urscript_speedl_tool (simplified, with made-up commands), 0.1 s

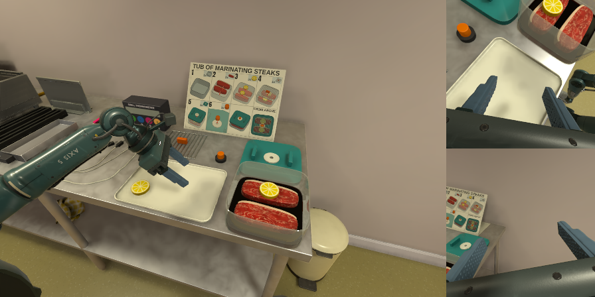R 410 141 229, 8 13 99, 93 -36 -3, 110. L -109 396 406, 60 80 7, 12 0 -99, 71. Base. Head 14 38. Camera 1329, 0 61 79, 100 0 0

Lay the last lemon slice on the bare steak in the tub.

right: speedl(in_tool([0.000, 0.000, 0.000, 0.00, 0.00, 0.00]), a=5)
right: rq_move(0)
left: speedl(in_tool([-0.203, -0.047, -0.087, -0.06, 0.00, 0.01]), a=5)
left: rq_move(91)
set_base([0.000, 0.000, 0.00])
set_head([0.00, 0.00])
